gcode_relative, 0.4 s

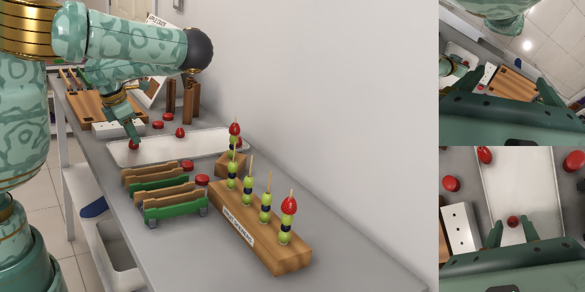R 376 -97 44, 36 -12 -93, -33 -94 -1, 40. L 255 138 282, 0 0 -100, 0 100 0, 110. Base. Camera -282 -969 548, 69 58 -43, 67 -74 8

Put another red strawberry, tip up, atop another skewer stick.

T1 G91 G1 X-0.3 Y-1.2 Z-18.4
